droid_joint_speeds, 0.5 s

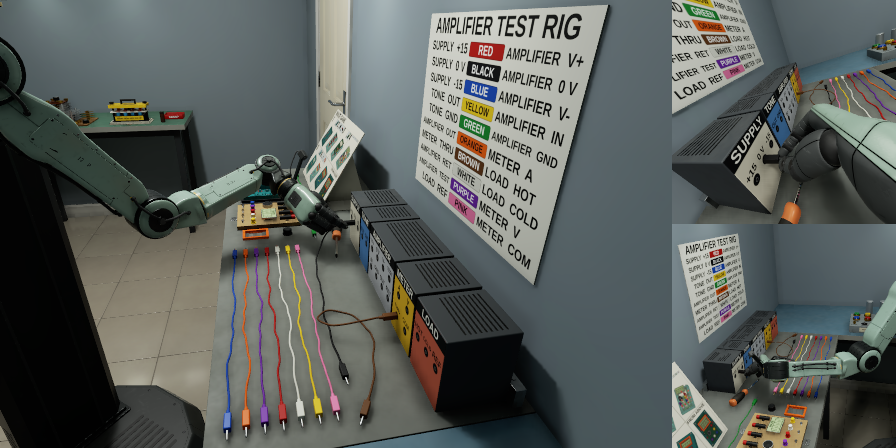R joints -75 28 73 -61 -88 143, 455 569 81, 66 49 -58, 60 -80 0, 0, tips 13 54 146, 21 72 151, 8 52 85, -13 49 76. Torso joints 571. Base. Camera 944 -334 576, -44 78 -44, 87 49 1

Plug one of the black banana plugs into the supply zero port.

[-0.03, -0.06, 0.12, -0.01, -0.05, -0.04, 0.92, -0.002, -0.038, 0.004, -0.003, 0.023, 0.004, -0.001, 0.000, 0.007, 0.000, 0.000, 0.007, 0.000, 0.001, 0.000, -0.002]
